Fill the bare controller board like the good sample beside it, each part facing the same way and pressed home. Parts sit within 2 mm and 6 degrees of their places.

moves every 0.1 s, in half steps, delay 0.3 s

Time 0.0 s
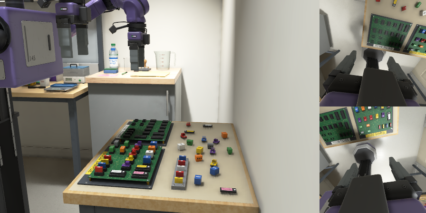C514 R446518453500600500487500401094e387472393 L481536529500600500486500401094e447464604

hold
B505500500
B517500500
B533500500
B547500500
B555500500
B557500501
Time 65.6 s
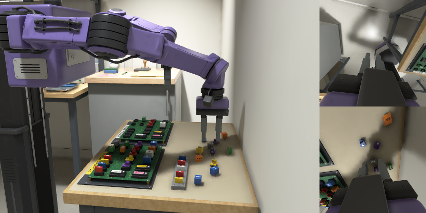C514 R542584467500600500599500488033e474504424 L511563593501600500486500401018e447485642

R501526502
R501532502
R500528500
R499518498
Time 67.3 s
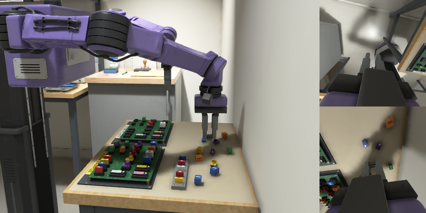C514 R539582470500600500600500495018e474502423 L511563593501600500486500401018e447485642

R381476618500418500500e510490520
R380488619501416502500e513496532
R380496619501414502500e520504544 Le500500500
R380502619501414502500e521510554
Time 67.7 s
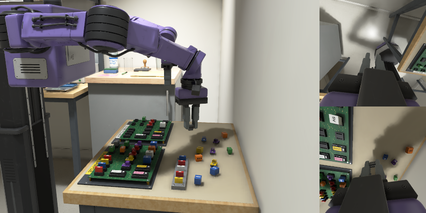C514 R523578487501600500594499535018e474500422 L511563593500600500486500401018e447485642

R380498619500416500500e524512566
R381500618500418500500e525514578
R391500610500424500500e521514584
R403502597501432502500e516512578
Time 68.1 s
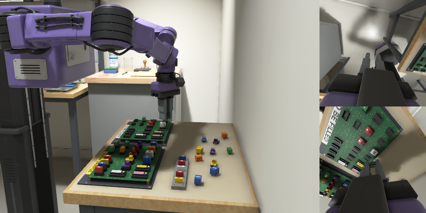C514 R505577504500600500570500572018e476500428 L511563593500600500486500401018e447485642

R425508575501446502500e510518563
R445516552503462501500
R471530529502478499500
R487538511
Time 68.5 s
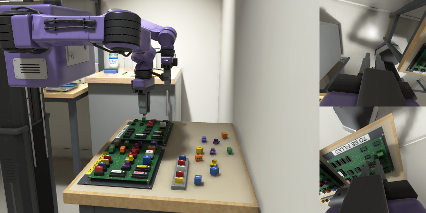C514 R486577523500600499531501595018e480502442 L511563593501600500486500401018e447485642

R497532503500498500500
hold
hold
hold
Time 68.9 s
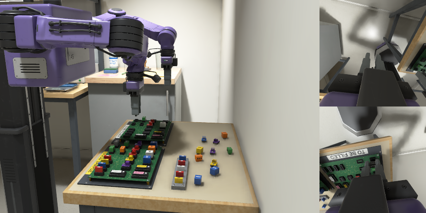C514 R479581530500600500514500599018e480506448 L511563593501600500486500401018e447485642

hold
R499504498
R501508497501500497500
R501510497
R499506496
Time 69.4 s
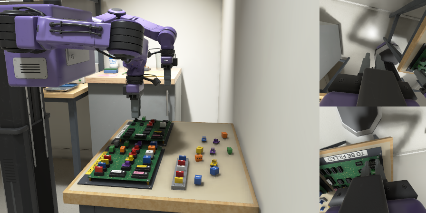C514 R478583530500600500514500599018e480507449 L511563593501600500486500401018e447485642

R500504500500500500500
R500506504
R499512503
R500520500
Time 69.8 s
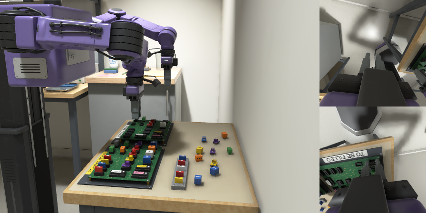C514 R479584530501600501514499599018e480507448 L511563593501600500486500401018e447485642

R499522498e498520501
R499528498
hold
R500524500
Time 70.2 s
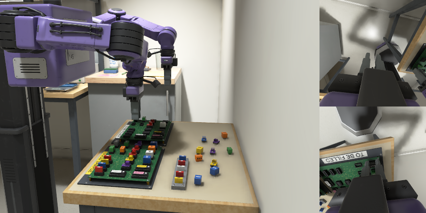C514 R479585530501600500514500599018e480508449 L511563593501600500486500401018e447485642

R500510500
R500496500
R500492500
hold
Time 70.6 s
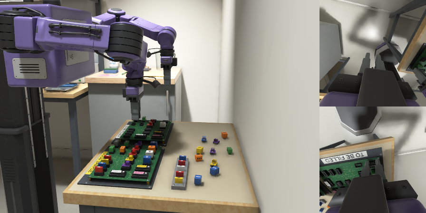C514 R479585530501600500514499599018e480508449 L511563593501600500486500401018e447485642

hold
hold
hold
hold
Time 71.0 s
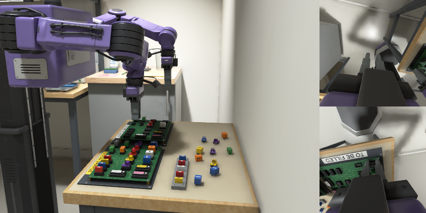C514 R479585530501600500514500599018e480508449 L511563593500600500486500401018e447485642

R500492500500500500510
hold
hold
hold
R499492498
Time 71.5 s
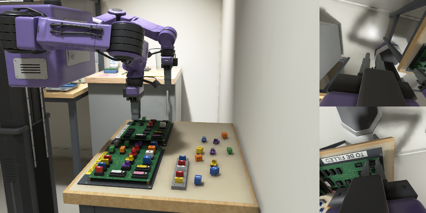C514 R479585530501600500514500599028e480508449 L511563593500600500486500401018e447485642

R499474498
R503464490e500484483
R511468474
R524482447500500500492
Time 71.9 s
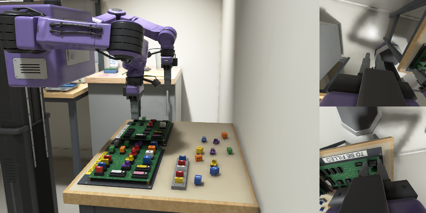C514 R479584530501600500514500599028e480506448 L511563593500600500486500401018e447485642

R537492414
R550498388e476500396
R557500367e464500377
R560500358e452504375
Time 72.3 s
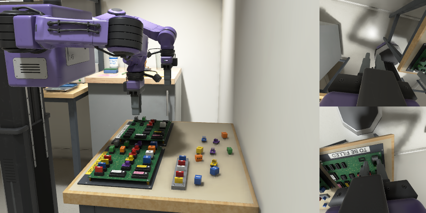C514 R481579525501600500514500599020e480504441 L511563593501600500486500401018e447485642

R563500354e444502382
R563498354e441500394
R563502354498498501500e435502403 Le502496499
R563500354e436502416
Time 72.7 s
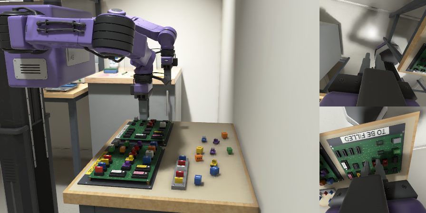C514 R491579503501600501514499599020e473504420 L511563593500600500486500401018e446486643

R564498354e436500426
R562502353e438506436
R562500353e442504446
R559502360e451504457
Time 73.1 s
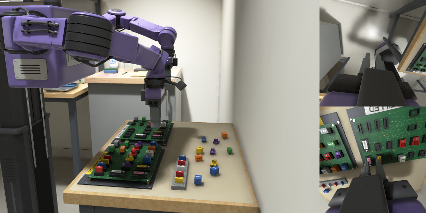C514 R502579479501600500513499599020e462505404 L511563593501600500486500401018e446486642

R555502373e462506470
R546510393498500501500
R535526419
R521530451
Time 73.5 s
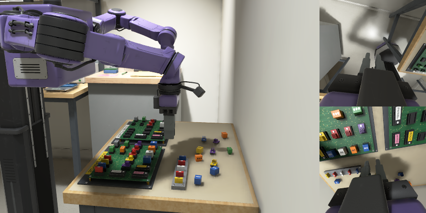C514 R512579454500600500513500599020e453506396 L511563593501600500486500401018e447485642

R512522476
hold
R499502498
hold
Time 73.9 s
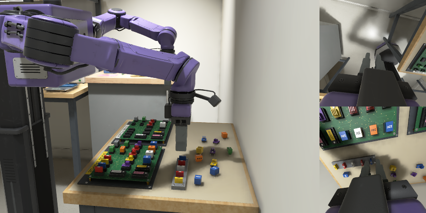C514 R518582441500600500513500599020e451507395 L511563593501600500486500401018e447485642

hold
R500512500
R501524502500502500500
R501530502
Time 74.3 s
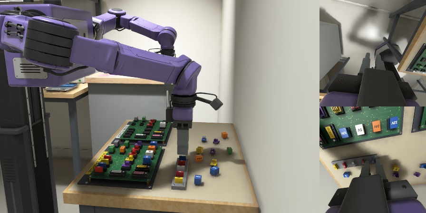C514 R518583441500600500513500599020e451507395 L511563593501600500486500401018e447485642

R501526502
R500518500
hold
hold
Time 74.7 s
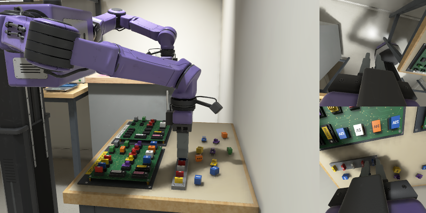C514 R518587441500600500514500599020e452509396 L511563593501600500486500401018e447485642

hold
R500500500500500500480
hold
hold
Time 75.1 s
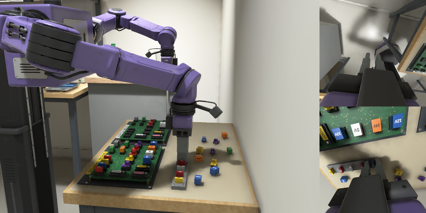C514 R518588441500600500514500599020e452509396 L511563593501600500486500401018e447485642

hold
R500496500
R500470500
R498442501
R488428513e487476488
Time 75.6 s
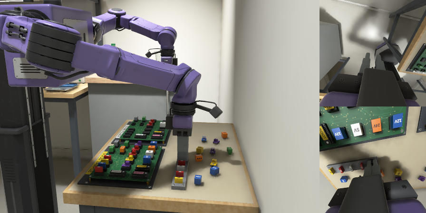C514 R518588441500600500514500599005e452509396 L511563593501600500486500401018e447485642

R474438527
R454462553
R436482573
R419494593
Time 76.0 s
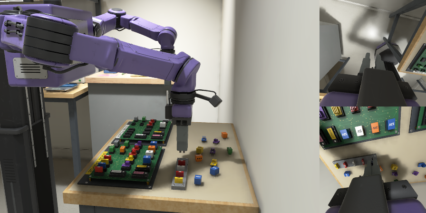C514 R518580442500600500514500599005e451506395 L511563593500600500486500401018e447485642

R410498603
R404500609e521498515
R404500611e531502524
R403500612e537504528
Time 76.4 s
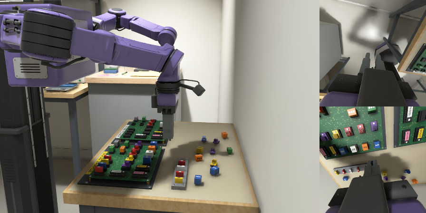C514 R505576456500600499514501599005e451503394 L511563593500600500486500401018e447485642

R406500609
R411500600
R422502589
R439508569
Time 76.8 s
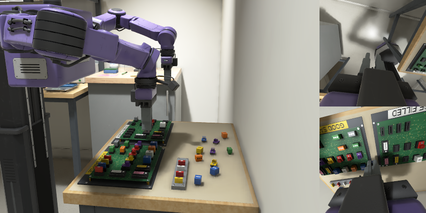C514 R488576475500600499514501599005e457503399 L511563593500600500486500401018e447485642

R457516549
R476528527e516520519
R487534511e506530510
R497528503e500526500
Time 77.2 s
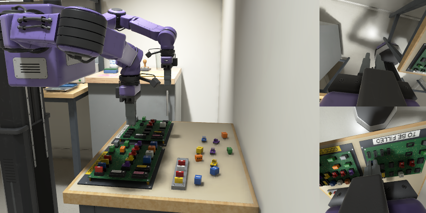C514 R478577487500600499514501599005e463502406 L511563593501600500486500401018e447485642

Re499510498
hold
hold
R500500500
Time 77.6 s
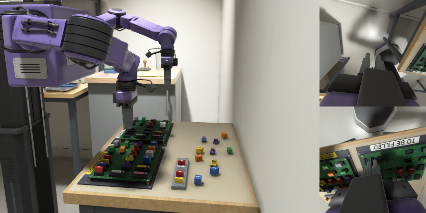C514 R475582489500600500514500599005e465507409 L511563593501600500486500401018e447485642

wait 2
R502502499
R504504499
R502508499
R501510497
R499508496
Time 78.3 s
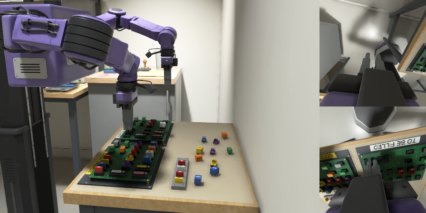C514 R475582489500600500514500599005e466506409 L511563593501600500486500401018e447485642

R499508498
R501508502
R501514502500500500500
R500522500
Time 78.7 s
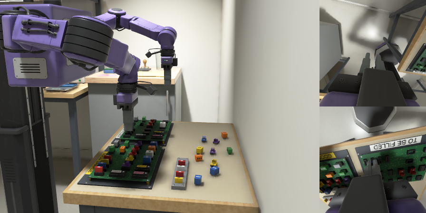C514 R476583489500600500514500599005e465507409 L511563593501600500486500401018e447485642

R500528500
R500536500
R502532499
hold
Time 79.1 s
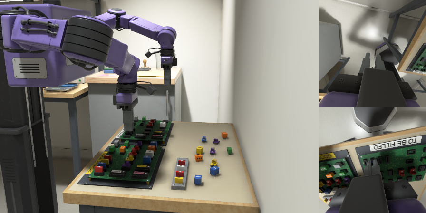C514 R476583489501600500514500599005e466507409 L511563593501600500486500401018e447485642

R502518499
R502502499e497508499
R502494499
hold
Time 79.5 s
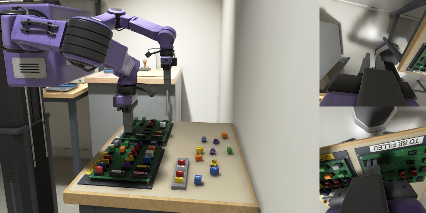C514 R476585489500600500514500599005e466507409 L510563593501600500486500401018e447485642

hold
hold
hold
hold
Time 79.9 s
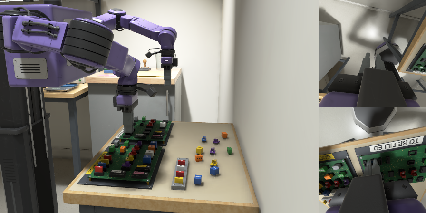C514 R476585489500600500514500599005e465508409 L511563593500600500486500401018e447485642

R502494499500500500510
hold
hold
hold
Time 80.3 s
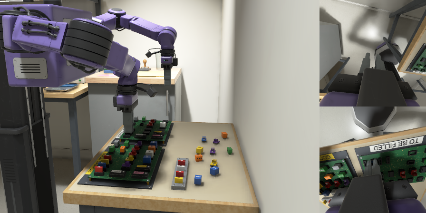C514 R476584489500600500514500599015e465508409 L511563593501600500486500401018e447485642

R498492501
R498476501
R505466491
R515470477
R533482453500500500505
